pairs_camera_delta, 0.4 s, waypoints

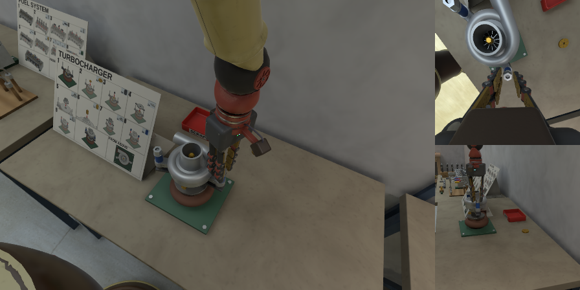R 13 56 546, -8 63 78, 77 -46 45, 28. Base. Camera 672, 9 -62 -78

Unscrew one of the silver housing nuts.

position x=+0 y=+0 z=+0 rotation rx=-4.3 ry=+30.7 rz=+38.7 | base forward=+1 left=-1 turn_left=+0.0
